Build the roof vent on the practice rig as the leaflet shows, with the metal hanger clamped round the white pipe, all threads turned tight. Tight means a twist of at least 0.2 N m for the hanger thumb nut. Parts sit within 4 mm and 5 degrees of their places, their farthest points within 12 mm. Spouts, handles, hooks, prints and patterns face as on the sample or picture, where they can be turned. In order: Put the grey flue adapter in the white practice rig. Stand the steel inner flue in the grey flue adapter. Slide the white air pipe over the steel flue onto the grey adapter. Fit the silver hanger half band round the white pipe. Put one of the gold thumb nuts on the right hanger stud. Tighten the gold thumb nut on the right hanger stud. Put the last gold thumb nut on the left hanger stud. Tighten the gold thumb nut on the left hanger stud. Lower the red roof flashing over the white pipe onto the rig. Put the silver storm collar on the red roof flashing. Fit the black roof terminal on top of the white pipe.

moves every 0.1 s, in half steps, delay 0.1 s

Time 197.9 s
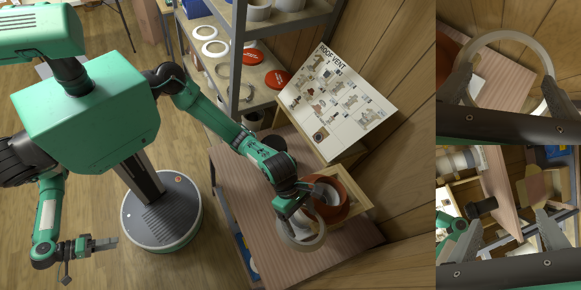C557 R403726285587543525458590492068e318716356 L565674292544576452426501433089e525698383

L595466585500486504500
L589490587504486508500
L579504581506486512500
L556510562506488512500
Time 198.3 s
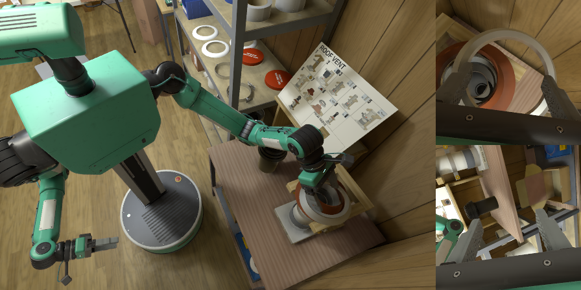C557 R403725286587543525458590491068e318716356 L585666310546577457433499426089e532692391

L532510542504490508500
L512506520
L502500506502498500500
hold
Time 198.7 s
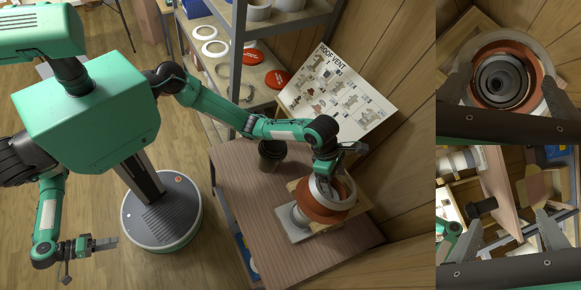C557 R403725286587543525458590491068e318716356 L593669320544582462438497421089e534690395

L496496500
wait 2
L496498500
L494498500
hold
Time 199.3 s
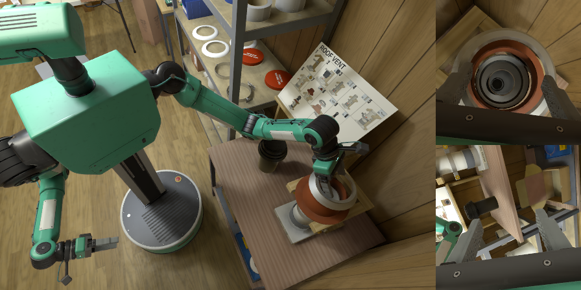C557 R403725286587543525458590491068e318716356 L593669320544582463438498421089e534690395

hold
hold
L498510500
L498526500
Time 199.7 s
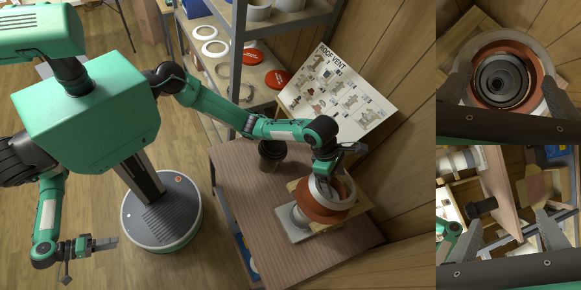C557 R403725286587543525458590491068e318716356 L593669320544582463438498421089e534690395

L498536500
L498536502
L496530502
L496520500
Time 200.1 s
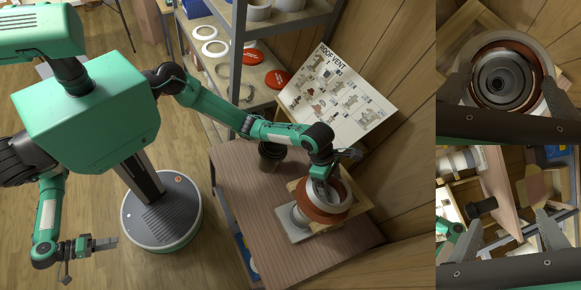C557 R403725286587543525458590491068e318716356 L593677320544582463438498421089e531694397

L498508500
hold
hold
hold
L496496502500500500490
